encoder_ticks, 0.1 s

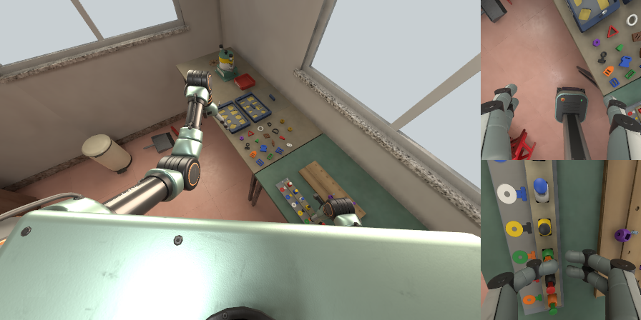R joints -29 22 104 11 -69 63, 271 -371 41, 10 -13 -99, 57 -81 17, 8, tips 0 -12 127, 12 14 130, -12 14 130. L joints 38 -9 69 -7 -108 93, 598 167 261, 0 0 -100, 0 -100 0, 126, tips 0 75 145, 12 -74 147, -12 -74 147. Torso joints 890. Base. Camera 114 6 853, 47 2 -88, 5 -100 0
1718,2301,3230,2178,1262,2765,8,0,-12,127,12,14,130,-12,14,130,2481,1945,2837,1963,823,3110,126,0,75,145,12,-74,147,-12,-74,147,890,0,0,2048

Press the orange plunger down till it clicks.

1720,2297,3220,2168,1268,2766,22,0,-26,138,12,14,131,-12,14,131,2483,1944,2835,1962,822,3111,126,0,75,145,12,-74,147,-12,-74,147,889,0,0,2048
